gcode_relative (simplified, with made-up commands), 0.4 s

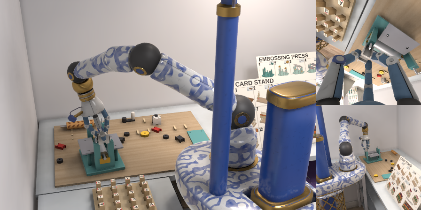R 439 316 169, -12 -23 -97, 97 -21 -7, 21, tips 0 -28 151, 12 7 147, -12 7 147. Base. Camera -885 794 935, 80 -43 -43, -48 -88 -1

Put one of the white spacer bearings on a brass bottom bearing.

G91 G1 X0.3 Y-0.6 Z-9.1 A0.0 B0.0 C0.0 S6.2
